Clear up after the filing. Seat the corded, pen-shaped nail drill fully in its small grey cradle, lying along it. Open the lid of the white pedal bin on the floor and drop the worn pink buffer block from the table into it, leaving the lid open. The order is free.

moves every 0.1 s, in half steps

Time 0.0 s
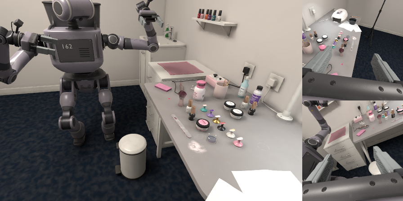C530 R385551464590527535527528408094e300594469 L504526509537538415408500460094e504569584

hold
R500504500 L500504500
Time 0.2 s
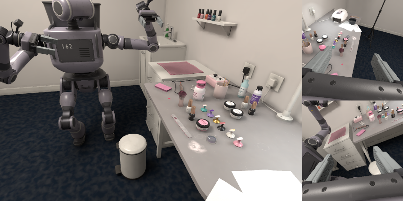C530 R385551464590527535527528408094e300594469 L504526509537538415408500460094e504569584

R500516500e500516500 L500516500e500516500
R500530500e500530500 L500530500e499528503
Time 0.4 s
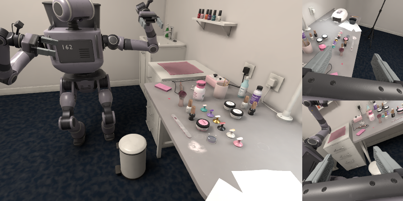C530 R385553464590527535527528408094e300595469 L504529509537538415408500460094e504571584

R500542500e498540501 L500542500e499542498
R500548500e498544504 L500548500e500552493
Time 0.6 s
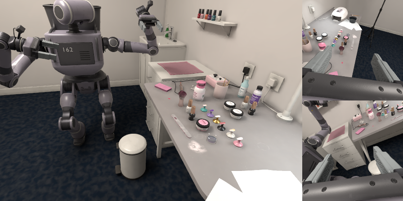C530 R385557464590527535527528408094e299600470 L504532509537538415408500460094e504575584

R500546500e499544503 L500546500e500548493
R500540500e500540500 L500540500e501540497
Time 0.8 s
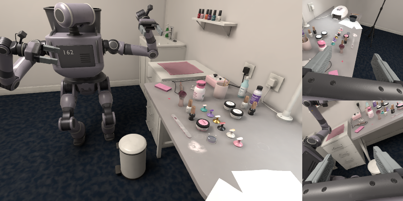C530 R385563464590527535527528408094e299605470 L504539509537538415408500460094e504581583

R500538500e499538498 L500536500e501536502
R500542500e500542500 L500542500e499540503
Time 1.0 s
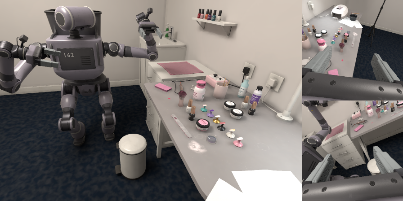C530 R385568464590527535527528408094e299609470 L504543509537537415408500460094e504585583

R500540500e500540500 L500542500e499540503
R500538500e500538500 L500540500e500540500
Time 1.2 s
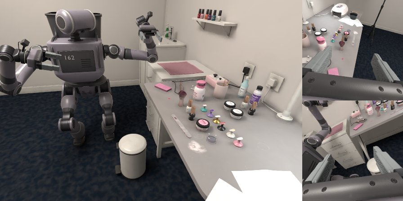C530 R385571464590527535527528408094e299613470 L504547509537538415408500460094e504590583

R500538500e500538500 L500538500e500538500
R500538500e502538499 L500536500e500536500
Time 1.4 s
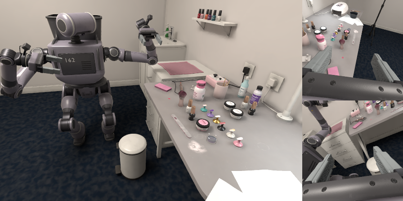C530 R385576464590527535527528408094e299618470 L504552509537538415408500460094e504594583

R500534500e502536499 L500534500e499532503
R500526500e502530496 L500526500e500522507
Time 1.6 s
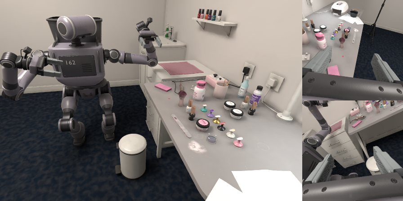C530 R385580464590527535527528408094e299622470 L504555509537538415408500460094e504598583

R500514500e504518495 L500514500e500510507
hold
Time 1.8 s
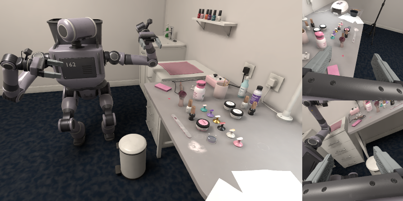C530 R385581464590527535527528408094e300624469 L504556509537538415408500460094e504599584

hold
hold
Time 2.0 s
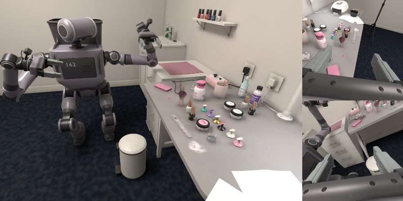C530 R385581464590527535527528408094e300624469 L504556509537538415408500460094e504599584

hold
L499502491498504508500
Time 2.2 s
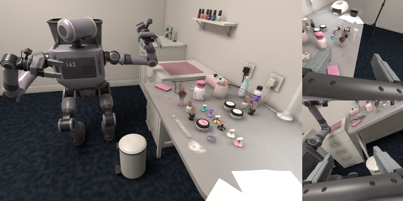C530 R385581464590527535527528408094e300624469 L504556509536538415408500461094e504599584

L498504482498510516500
L496506473497514524500
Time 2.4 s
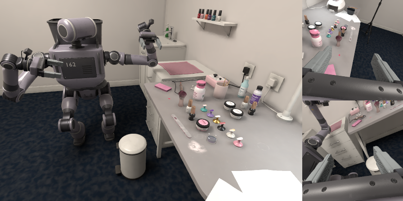C530 R385581464590527535527528408094e300624469 L504557506529539413407492465094e504599584

L495506467496518529500
R500500500 L491508462497520531500
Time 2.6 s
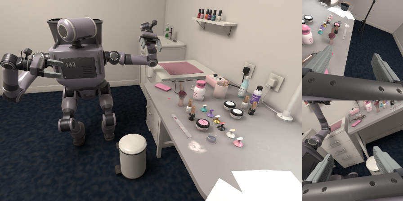C530 R385581464590527535527528408094e300624469 L503557503518541411406481472094e504599584

L489510462496522529500
L487510463495524528500
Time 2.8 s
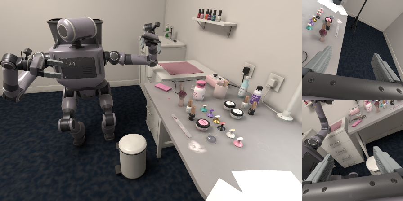C530 R385581464590527535527528408094e300624469 L502559498506541409407470480094e504598584

L485512464496526527460
L480512463496528527460
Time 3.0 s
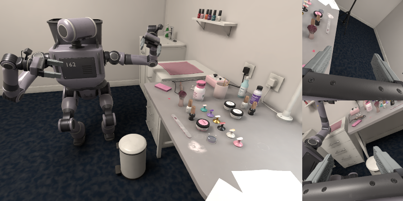C530 R385581464590527535527528408094e300624469 L500560494493540409409460490094e504599583

L476512465497528524460
L472514466497530521500
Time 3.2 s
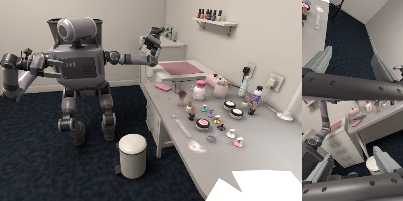C530 R385581464590527535527528408094e300624469 L498561491483538409411454498094e504598583

L464516469499532520500
L456520474501532519460
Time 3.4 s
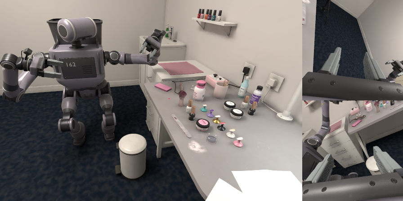C530 R385581464590527535527528408094e300624469 L493563487466535413417446511039e504596584

L450522480503530515460e503488498
L438524487510528515470e506510469
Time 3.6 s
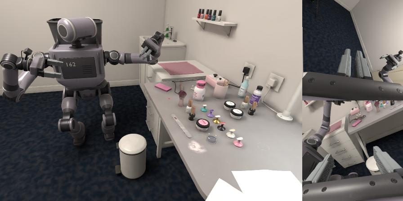C530 R385581464590527535527528408094e300624469 L487565485455535418421441518000e504595584

L421526491518528512500e506528445
L415530495526524506500
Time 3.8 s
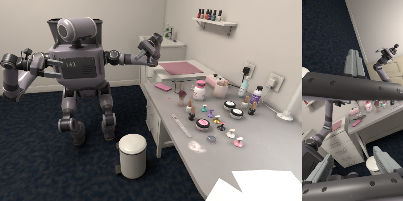C530 R385581464590527535527528408094e300624469 L478568485445539426426436522000e505598578

L415530500532516505500
L420534499536508502500
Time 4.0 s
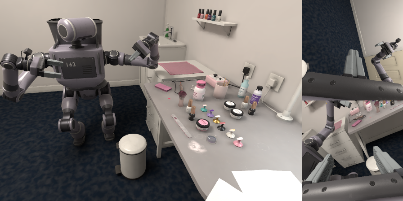C530 R385581464590527535527528408094e300624469 L469572485441547434428433517000e505599571

L423538494538502499500
L428542486537496497500
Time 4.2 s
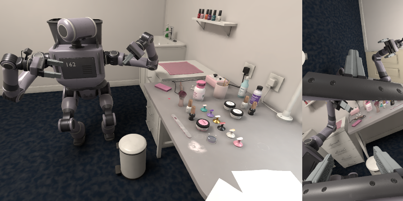C530 R385581464590527535527528408094e300624469 L461576484441557442427432507000e505599564

L432546481537494497500
L434550477537492497500e488492436
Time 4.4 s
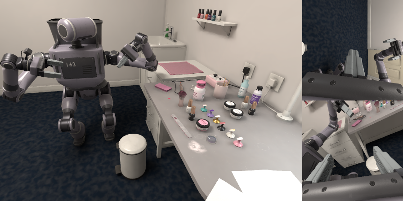C530 R385581464590527535527528408094e300624469 L455580482443563447426432499000e504599557

L434552475535490495500e484490434
L439552474534488494500e479488434
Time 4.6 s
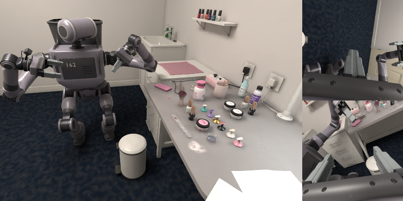C530 R385581464590527535527528408094e300624469 L448586479446571454425435487000e502598550

L442554472534488494500
L442558472534486494500
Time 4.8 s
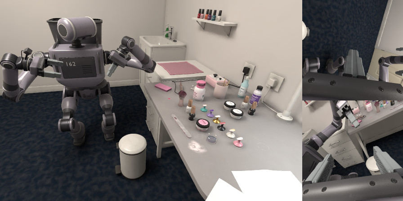C530 R385581464590527535527528408094e300623469 L440593475451579464424441472000e500596542

L444564471535484491500
L448562473532484490500
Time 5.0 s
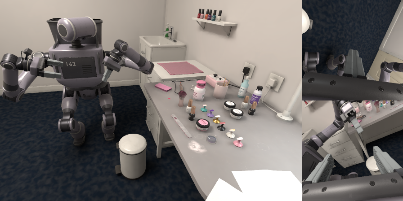C530 R385581464590527535527528408094e300624470 L435598473455584470424446463000e496596535

L448566473532484490500
L452572472531482489500
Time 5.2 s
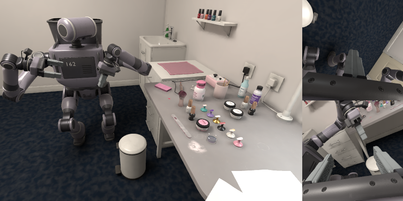C530 R385581464590527535527528408094e300624470 L428607469461590480425456450000e492596528

L456576474530482487500
L460582477529480485500
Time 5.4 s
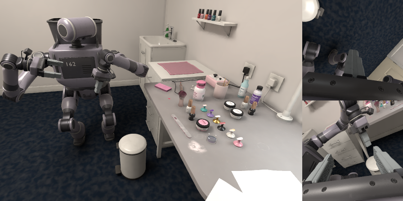C530 R385581464590527535527528408094e300624470 L424616467467594488427467440000e487597522

L463586477528480484500
L470592481525480480500
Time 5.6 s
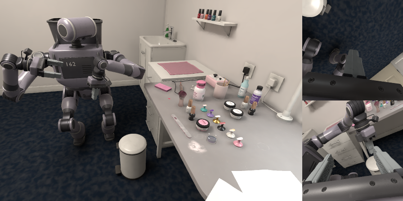C530 R385581464590527535527528408094e300624469 L420626464474596496430478432000e482599517

L477600487523480480500
L484606491519482478500
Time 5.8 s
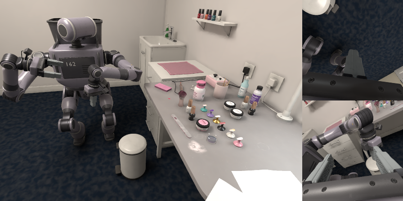C530 R385581464590527535527528408094e300624469 L418637463482598502434490425000e477602513

L491608494518482476500
L497610499514482474500
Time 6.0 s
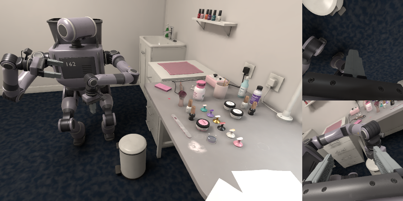C530 R385581464590527535527528408094e300624469 L417649462491599508439501421000e472605510

L504608502510482472500
L509608506507482471500
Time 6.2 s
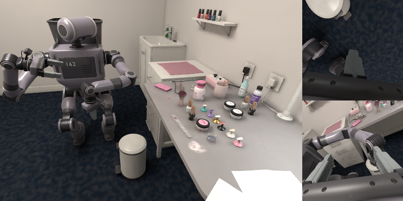C530 R385581464590527535527528408094e300624469 L417661463502599511445510417000e468609509

L513608508503482469500
L517606510497484468500
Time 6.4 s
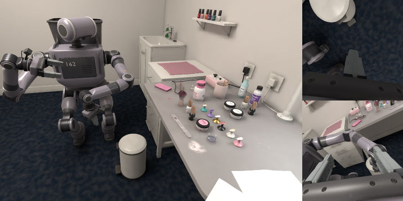C530 R385581464590527535527528408094e300624470 L419673464513598513452517414000e464613508

L518602512492486467500
L520600515489486466500
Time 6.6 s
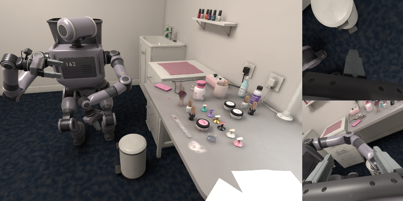C530 R385581464590527535527528408094e300624470 L421681465522597511458520412000e461617507

L520596518488486467500
L521592520484486470500
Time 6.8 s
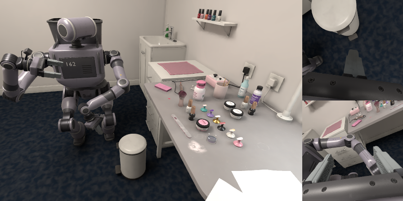C530 R385581464590527535527528408094e300624470 L423694467536593508467520408000e457622508

L520586523481486472500
L518582526478486471500
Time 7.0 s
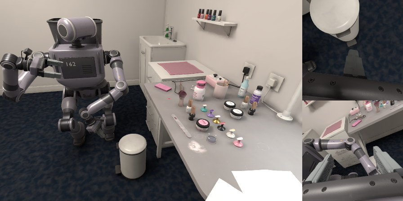C530 R385581464590527535527528408094e300624470 L426704470545589503474517405000e454626509

L520576530478486471500
L518568534478488474500
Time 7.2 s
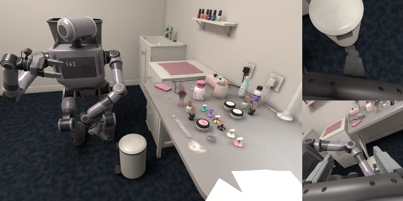C530 R385581464590527535527528408094e300624469 L428712473555584499481511402000e451631511

L517560539476488475500
L513546537479490480500
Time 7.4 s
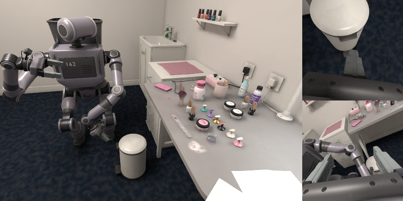C530 R385581464590527535527528408094e300624470 L429718478562578494486504401000e448636513

L511532527485492486500
L506516515493496493500
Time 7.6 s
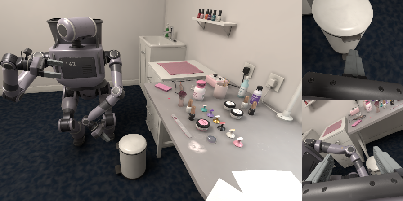C530 R385581464590527535527528408094e300624470 L430721480566575492488500401000e446639515

L502506506498498497500
hold
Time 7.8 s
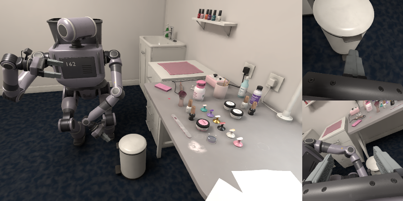C530 R385581464590527535527528408094e300624470 L430721481567574492489499401000e445640515

L500500500
hold
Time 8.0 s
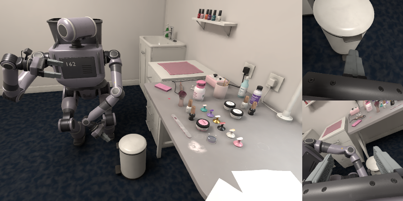C530 R385581464590527535527528408094e300624470 L430721481567574492489500401000e445640515

L509512496500498500500
L518530490500494500500
